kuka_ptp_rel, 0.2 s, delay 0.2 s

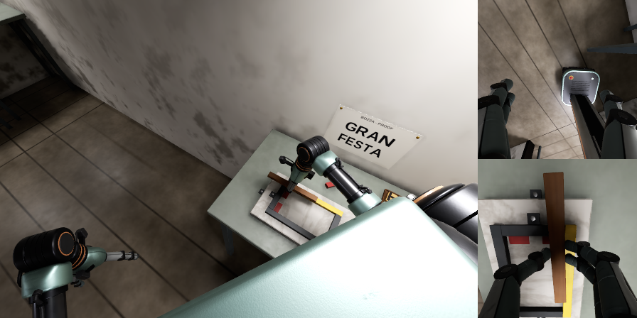R joints -8 32 102 33 -89 62, 394 -378 953, 5 4 -100, 57 -82 -1, 17, tips 0 -17 144, 12 17 146, -12 17 146. L joints -9 12 119 13 -109 96, 361 279 1002, 0 0 -100, 0 -100 0, 126, tips 0 75 145, 12 -74 147, -12 -74 147. Torso joints 924. Base. Camera 122 -32 1676, 53 -24 -81, -41 -91 0

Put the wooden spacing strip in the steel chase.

R: PTP_REL {A1 -0.06, A2 0.20, A3 -0.11, A4 0.24, A5 0.19, A6 -0.03}
R: GRIP(2.1)
L: PTP_REL {A1 0.00, A2 -0.31, A3 0.12, A4 -0.38, A5 -0.14, A6 -0.14}
SET_base({forward -29.5, left 9.8, turn_left -1.04})
